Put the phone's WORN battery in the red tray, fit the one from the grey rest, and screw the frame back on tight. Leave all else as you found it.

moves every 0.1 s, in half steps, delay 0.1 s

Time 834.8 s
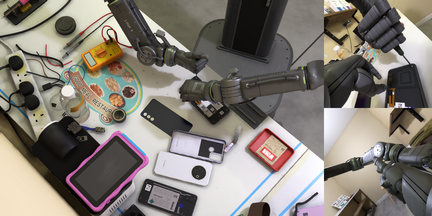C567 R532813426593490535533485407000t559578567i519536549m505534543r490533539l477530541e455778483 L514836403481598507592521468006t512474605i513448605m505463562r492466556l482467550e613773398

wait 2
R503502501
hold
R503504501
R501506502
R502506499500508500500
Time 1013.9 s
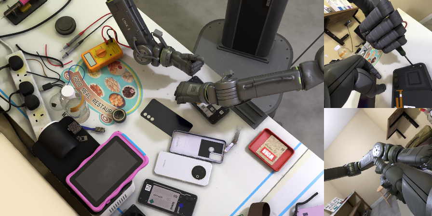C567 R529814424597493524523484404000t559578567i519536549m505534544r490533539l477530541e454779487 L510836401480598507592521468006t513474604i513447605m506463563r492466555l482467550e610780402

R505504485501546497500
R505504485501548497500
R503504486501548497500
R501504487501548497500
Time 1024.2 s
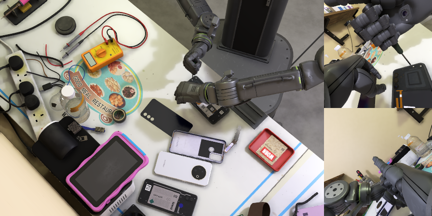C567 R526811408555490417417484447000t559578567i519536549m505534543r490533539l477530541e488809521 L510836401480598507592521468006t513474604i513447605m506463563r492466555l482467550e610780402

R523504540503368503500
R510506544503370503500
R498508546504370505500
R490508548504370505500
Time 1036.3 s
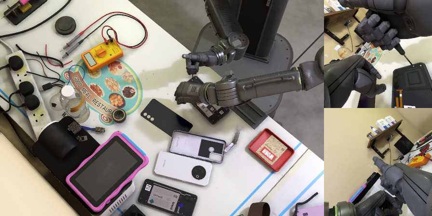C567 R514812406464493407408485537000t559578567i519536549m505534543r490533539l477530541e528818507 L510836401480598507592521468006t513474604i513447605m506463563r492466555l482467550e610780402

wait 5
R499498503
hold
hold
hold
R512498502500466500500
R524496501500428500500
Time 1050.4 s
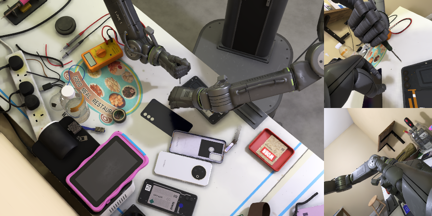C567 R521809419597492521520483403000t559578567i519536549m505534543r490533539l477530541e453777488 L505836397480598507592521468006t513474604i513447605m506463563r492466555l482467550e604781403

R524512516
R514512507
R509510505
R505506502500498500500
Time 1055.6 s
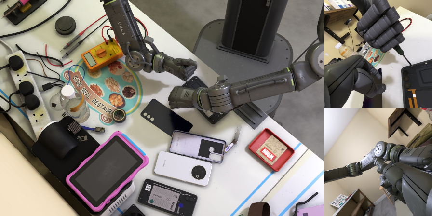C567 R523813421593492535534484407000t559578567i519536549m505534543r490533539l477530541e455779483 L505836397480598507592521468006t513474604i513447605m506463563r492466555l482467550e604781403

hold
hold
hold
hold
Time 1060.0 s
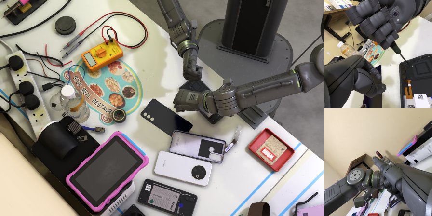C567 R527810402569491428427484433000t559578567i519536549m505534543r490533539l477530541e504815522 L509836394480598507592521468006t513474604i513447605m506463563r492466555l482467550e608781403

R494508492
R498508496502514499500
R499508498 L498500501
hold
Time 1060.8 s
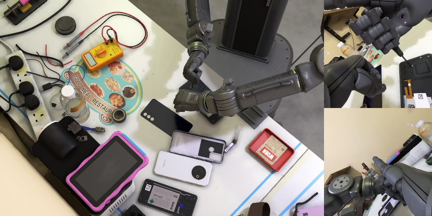C567 R525812400551493414414485451000t559578567i519536549m505534543r490533539l477530541e519816523 L510836394480598507592521468006t513474604i513447605m506463563r492466555l482467550e607781403

R498508505
R498506505
hold
R500502504
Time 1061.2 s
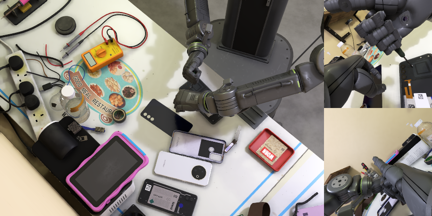C567 R524814401551492414414485451000t559578567i519536549m505534543r490533539l477530541e518816523 L509836394480598507592521468006t513474604i513447605m506463563r492466555l482467550e607781403

R500500504
R498500505
hold
R499498503
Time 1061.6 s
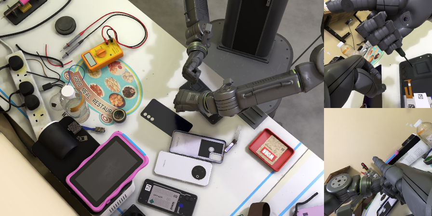C567 R524814401551493414414485451000t559578567i519536549m505534543r490533539l477530541e517816523 L510836394480598507592521468006t513474604i513447605m506463563r492466555l482467550e607781403

R501496502
R501492502
R501488502
R501486502
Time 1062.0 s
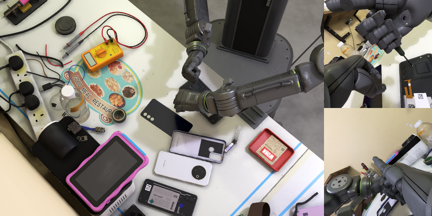C567 R524813401551492414414485451000t559578567i519536549m505534543r490533539l477530541e518816524 L510836394480598507592521468006t513474604i513447605m506463563r492466555l482467550e607781403

R501484502
R501484502
R501488502
hold
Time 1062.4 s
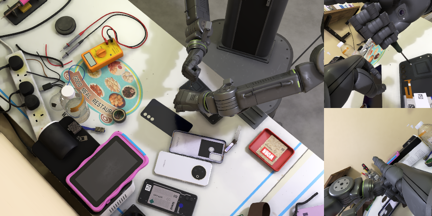C567 R524811401551493414414485451000t559578567i519536549m505534543r490533539l477530541e520816524 L510836394480598507592521468006t513474604i513447605m506463563r492466555l482467550e607781403

hold
hold
hold
hold
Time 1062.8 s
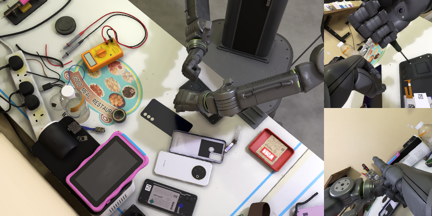C567 R524810401551493414414485451000t559578567i519536549m505534543r490533539l477530541e520816524 L510836394480598507592521468006t513474604i513447605m506463563r492466555l482467550e607781403

hold
R499496509500486500500 L486498512
R500492515500470500500 L474498522
R503492523498448501500 L474498520
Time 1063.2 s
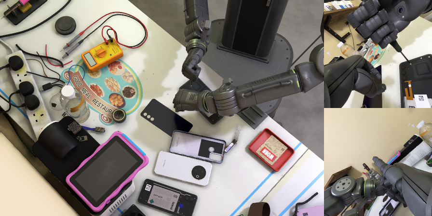C567 R525810402557492418418484445000t559578567i519536549m505534543r490533539l477530541e513815525 L508836396480598507592521468006t513474604i513447605m506463563r492466555l482467550e606781403

R508496525498430501500
R508500529501420502500 L495500504
R502504532503416501500
R496504536503416501500
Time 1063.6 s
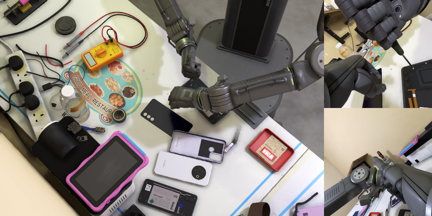C567 R528809407586491449449483416000t559578567i519536549m505534543r490533539l477530541e471801513 L505836397480598507592521468006t513474604i513447605m506463563r492466555l482467550e604781403

R490504539501414502500
R488502540502412504500
R489500537502412504500
R487500536502412504500
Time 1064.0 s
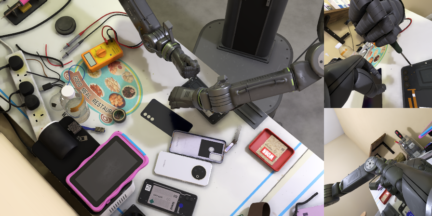C567 R527809415600491496495483402000t559578567i519536549m505534543r490533539l477530541e454782495 L506836397480598507592521468006t513474604i513447605m506463563r492466555l482467550e604781403

R488502533502416504500
R489508524502438504500
R494514516
R498514510
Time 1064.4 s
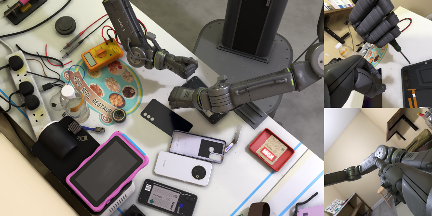C567 R524810420594492533532484406000t559578567i519536549m505534543r490533539l477530541e454777484 L506836397480598507592521468006t513474604i513447605m506463563r492466555l482467550e604781403

R502510504
R503506503
R503504501
hold
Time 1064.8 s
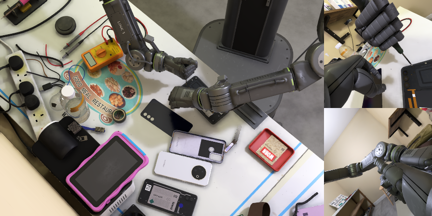C567 R524812421593492535533484407000t559578567i519536549m505534543r490533539l477530541e455778483 L506836397480598507592521468006t513474604i513447605m506463563r492466555l482467550e604781403

hold
hold
hold
hold
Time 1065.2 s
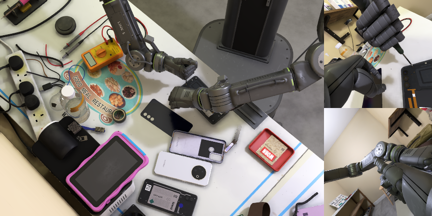C567 R524812421593493535533484407000t559578567i519536549m505534543r490533539l477530541e455778483 L506836397480598507592521468006t513474604i513447605m506463563r492466555l482467550e604781403

hold
hold
hold
hold
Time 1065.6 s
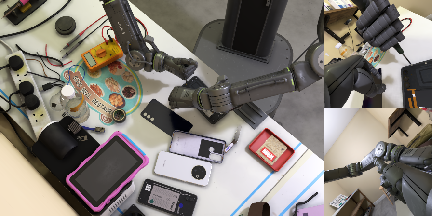C567 R524812421593493535533484407000t559578567i519536549m505534543r490533539l477530541e455778483 L506836397480598507592521468006t513474604i513447605m506463563r492466555l482467550e604781403

hold
hold
hold
hold
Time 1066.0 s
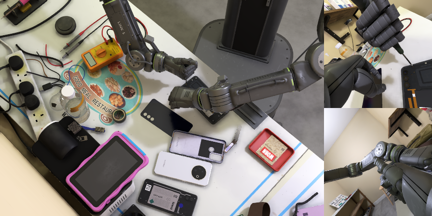C567 R524812421593493535533484407000t559578567i519536549m505534543r490533539l477530541e455778483 L506836397480598507592521468006t513474604i513447605m506463563r492466555l482467550e604781403

hold
hold
hold
hold
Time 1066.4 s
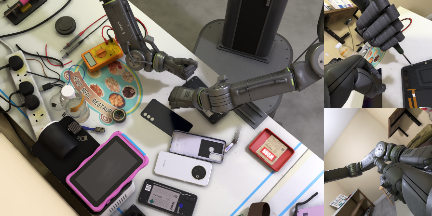C567 R524812421593493535533484407000t559578567i519536549m505534543r490533539l477530541e455778483 L506836397480598507592521468006t513474604i513447605m506463563r492466555l482467550e604781403

hold
hold
hold
hold
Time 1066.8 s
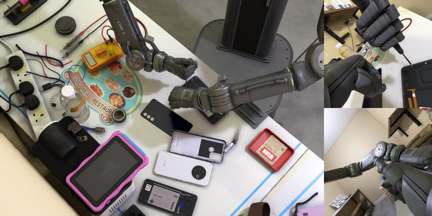C567 R524812421593493535533484407000t559578567i519536549m505534543r490533539l477530541e455778483 L506836397480598507592521468006t513474604i513447605m506463563r492466555l482467550e604781403

hold
hold
R502498499
hold
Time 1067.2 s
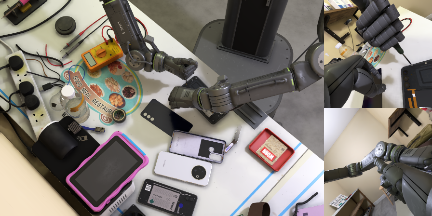C567 R524812421593493535533484407000t559578567i519536549m505534543r490533539l477530541e455778483 L506836397480598507592521468006t513474604i513447605m506463563r492466555l482467550e604781403

R503500501
R503500501
hold
hold
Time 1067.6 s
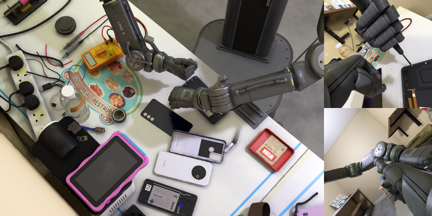C567 R524812421593493535533484407000t559578567i519536549m505534543r490533539l477530541e455778483 L506836397480598507592521468006t513474604i513447605m506463563r492466555l482467550e604781403

hold
hold
hold
hold
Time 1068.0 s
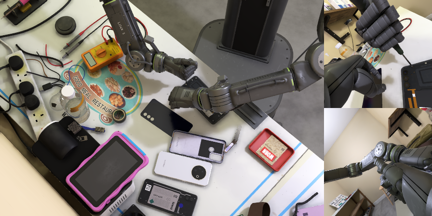C567 R524812421593493535533484407000t559578567i519536549m505534543r490533539l477530541e455778483 L506836397480598507592521468006t513474604i513447605m506463563r492466555l482467550e604781403

R503500501
R503502503
hold
R503502501
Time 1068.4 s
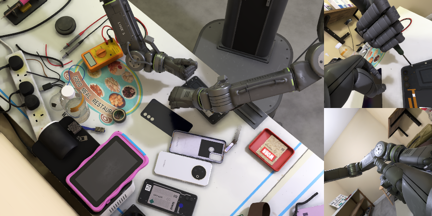C567 R524813421593493535533484407000t559578567i519536549m505534543r490533539l477530541e455778483 L506836397480598507592521468006t513474604i513447605m506463563r492466555l482467550e604781403

R503502501
R503502501
hold
hold
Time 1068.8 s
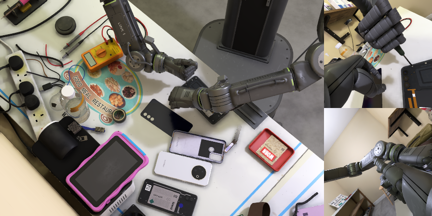C567 R524813421593493535533484407000t559578567i519536549m505534543r490533539l477530541e455779483 L506836397480598507592521468006t513474604i513447605m506463563r492466555l482467550e604781403

R503498501
R501496502
R501494502
R503492501
hold
R503496501
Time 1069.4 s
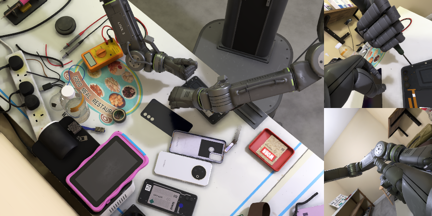C567 R524812421593493535533484407000t559578567i519536549m505534543r490533539l477530541e455778483 L506836397480598507592521468006t513474604i513447605m506463563r492466555l482467550e604781403

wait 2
R503502501
R504506500
R504508500
R504506500
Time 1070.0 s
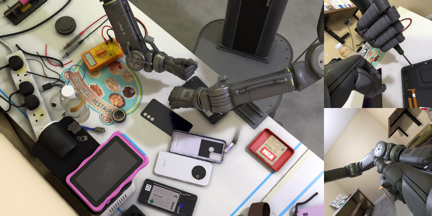C567 R524813421593493535533484407000t559578567i519536549m505534543r490533539l477530541e455779482 L506836397480598507592521468006t513474604i513447605m506463563r492466555l482467550e604781403

hold
hold
hold
R500498500
R501494502
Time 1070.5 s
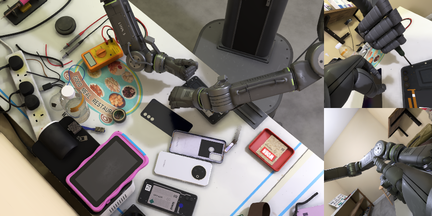C567 R524813421594493535533484407000t559578567i519536549m505534543r490533539l477530541e455779482 L506836397480598507592521468006t513474604i513447605m506463563r492466555l482467550e604781403

R501492502
R503492501
R503494501
hold
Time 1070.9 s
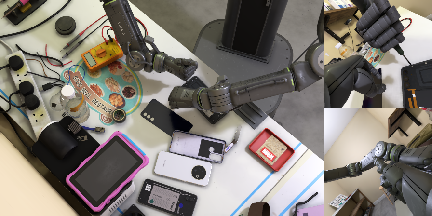C567 R524812421593493535533484407000t559578567i519536549m505534543r490533539l477530541e455778483 L506836397480598507592521468006t513474604i513447605m506463563r492466555l482467550e604781403

hold
R503500501
R503502501
R503504501
R503506501
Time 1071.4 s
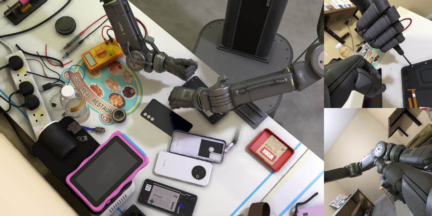C567 R524813421593493535533484407000t559578567i519536549m505534543r490533539l477530541e455778482 L506836397480598507592521468006t513474604i513447605m506463563r492466555l482467550e604781403

R503506501
hold
hold
hold
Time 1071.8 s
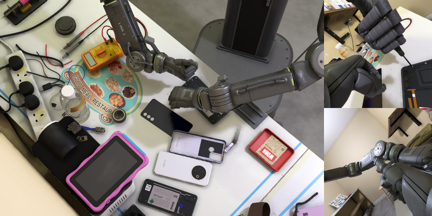C567 R524813421594493535533484407000t559578567i519536549m505534543r490533539l477530541e455779482 L506836397480598507592521468006t513474604i513447605m506463563r492466555l482467550e604781403

hold
R499500503
R499502503
R498506501
R501506497500508500500
R502506495502518499500
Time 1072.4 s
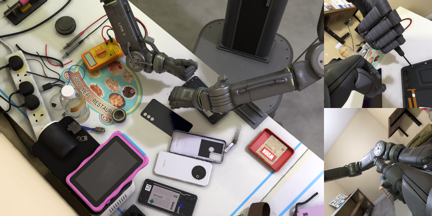C567 R524814420594493534533484407000t559578567i519536549m505534544r490533539l477530541e455779482 L506836397480598507592521468006t513474604i513447605m506463563r492466555l482467550e604781403

R505504491502530499500
R506504489501538497500
R505504487501544497500
R505504485501548497500
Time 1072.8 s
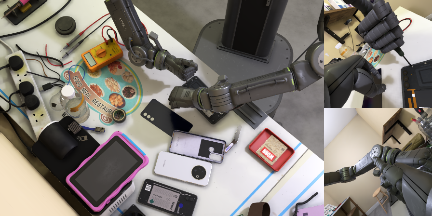C567 R525814418599493515513484402000t559578567i519536549m505534544r490533539l477530541e455780489 L506836397480598507592521468006t513474604i513447605m506463563r492466555l482467550e604781403

R503504486501548497500
R503504486501548497500
R503504486501548497500
R500504485502548499500
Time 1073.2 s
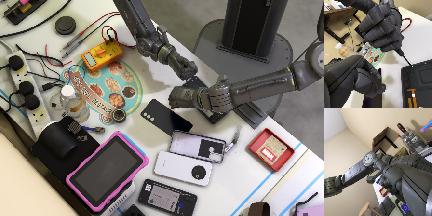C567 R525814414599493487486484402000t559578567i519536549m505534543r490533539l477530541e456784498 L506836397480598507592521468006t513474604i513447605m506463563r492466555l482467550e604781403

R500504485500548500500
R498504486499548498500
R498504486499550498500
R496504486501550497500
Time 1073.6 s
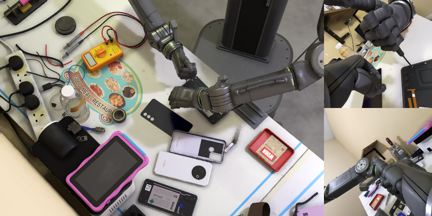C567 R525814410591493460459483410000t559578567i519536549m505534543r490533539l477530541e462793508 L506836397480598507592521468006t513474604i513447605m506463563r492466555l482467550e604781403

R494504485501554497500
R494504485499556498500
R489504485499560498500e644580565
R488504486499564498500e667574556
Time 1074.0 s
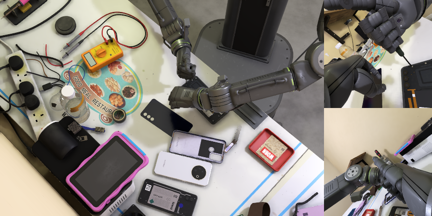C567 R523814407574494433433483427000t559578567i519536549m505534543r490533539l477530541e481806519 L506836397480598507592521468006t513474604i513447605m506463563r492466555l482467550e604781403

R486504486499566498500
R484504487499566498500
R482504488499566498500e658532503
R481504491501568497500e624520485
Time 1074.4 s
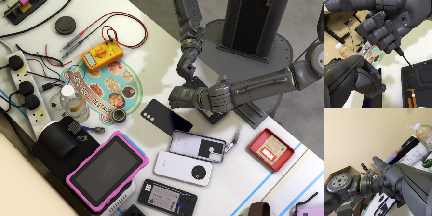C567 R519814403544493411411483457000t559578567i519536549m505534543r490533539l477530541e510815525 L506836397480598507592521468006t513474604i513447605m506463563r492466555l482467550e604781403

R482504493501568497500e589514469
R480504493499566498500e562510457
R481504495499566498500e547510448
R480504498499564498500e537510439
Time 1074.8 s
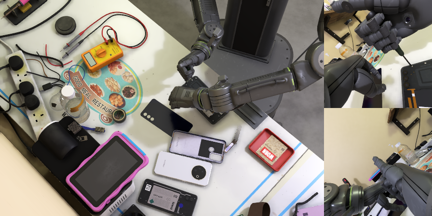C567 R515814401507494400402483494000t559578567i519536549m505534543r490533539l477530541e523817518 L506836397480598507592521468006t513474604i513447605m506463563r492466555l482467550e604781403

R481504501499562498500e525510435
R484504503499556498500e514508436
R486504504497548499500e507504439
R488502503497538499500e502502447
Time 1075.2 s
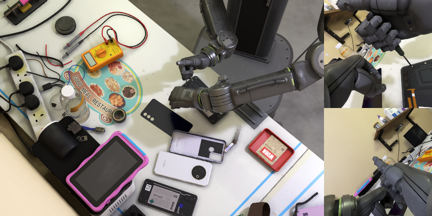C567 R510814401474494404405483527000t559578567i519536549m505534544r490533539l477530541e526818508 L506836397480598507592521468006t513474604i513447605m506463563r492466555l482467550e604781403

R493500503497524499500e501502465
R496494502e500502480
R498490501e501500491
R498488501e502500495
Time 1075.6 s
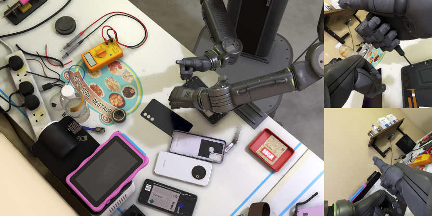C567 R509813401464493407408484536000t559578567i519536549m505534543r490533539l477530541e526819504 L506836397480598507592521468006t513474604i513447605m506463563r492466555l482467550e604781403

R499490503e501498497
Re501500497
hold
hold
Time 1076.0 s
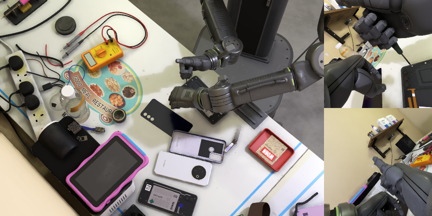C567 R509812401464493407408484537000t559578567i519536549m505534543r490533539l477530541e526818504 L506836397480598507592521468006t513474604i513447605m506463563r492466555l482467550e604781403

hold
hold
hold
R499500503
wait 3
R513498501500458500500
R529496501500416500500e372492567
